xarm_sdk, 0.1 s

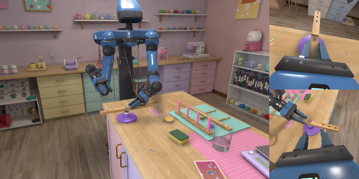R 554 -341 178, 71 39 -59, 48 -87 0, 44. L 662 -208 87, 0 -85 -53, -100 -1 1, 29. Base. Camera 1719 -575 594, -89 33 -33, 35 94 -1
right.set_servo_cartesian([554.0, -340.7, 177.7, -179.9, -54.0, 28.9])
right.set_gripper_position(396)
left.set_servo_cartesian([662.2, -208.0, 87.0, 179.2, -57.9, -88.9])
left.set_gripper_position(265)
base.move(0.0, 0.0, 0.0)

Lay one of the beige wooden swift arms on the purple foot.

right.set_servo_cartesian([558.0, -341.3, 177.5, -179.8, -54.0, 28.4])
left.set_servo_cartesian([661.9, -207.7, 85.6, 179.2, -58.0, -88.9])
left.set_gripper_position(0)
base.move(0.1, 0.1, 0.0)
